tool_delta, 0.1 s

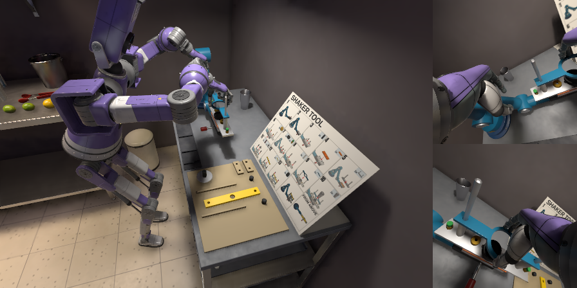R 10 562 964, 2 100 -1, 97 -2 24, 77, tips 15 1 125, 24 94 127, 6 94 125, -10 43 55. L -89 489 1143, 0 100 0, -91 0 -41, 20, tips 15 -23 124, 15 -71 126, 6 -43 74, -10 -41 66. Base. Camera 796, -1 65 76, 100 1 0

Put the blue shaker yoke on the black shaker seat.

R500500501500500500485t500518500i499494501m501488499r500500500 L500500500500500500501t500500500i500500500m500500500r500500499 B500500500
